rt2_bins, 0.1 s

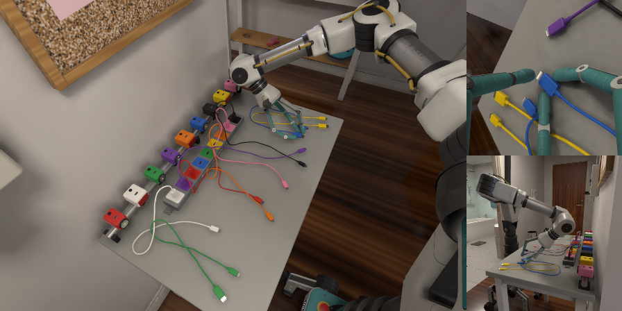R 394 -438 17, -73 0 -68, 68 0 -73, 25, tips 0 -19 200, 17 9 199, -16 9 199. Base. Camera 277 201 681, 32 -53 -79, -88 -47 -4

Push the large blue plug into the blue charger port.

0 128 128 128 128 128 128 217 128 128 128 128 128 128 128 128 128 128 128 128
